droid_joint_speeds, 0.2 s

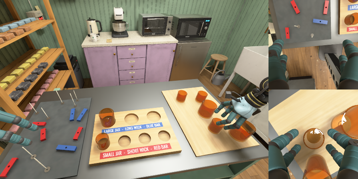R joints 44 79 -41 90 -79 82 -149, 476 -415 97, 15 34 -93, 91 -41 0, 56, tips 19 -36 131, 19 36 131, -19 36 131, -19 -36 131. L joints 152 92 -114 136 -72 109 -43, 322 319 266, 21 0 -98, 0 -100 0, 112, tips 19 66 131, 19 -66 131, -19 -66 131, -19 66 131. Torso joints 715. Base. Camera 138 -4 548, 78 -3 -62, -4 -100 0

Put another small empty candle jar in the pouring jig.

[-0.18, -0.05, -0.08, -0.06, -0.04, -0.24, -0.10, 0.49, 0.000, 0.000, 0.000, 0.000, 0.000, 0.000, 0.000, 0.000, 0.000, 0.000, 0.000, 0.000, 0.00, 0.00, 0.00, 0.00, 0.00, 0.00, 0.00, 0.00, 0.000, 0.000, 0.000, 0.000, 0.000, 0.000, 0.000, 0.000, 0.000, 0.000, 0.000, 0.000, 0.000, 0.000, 0.000, 0.00]
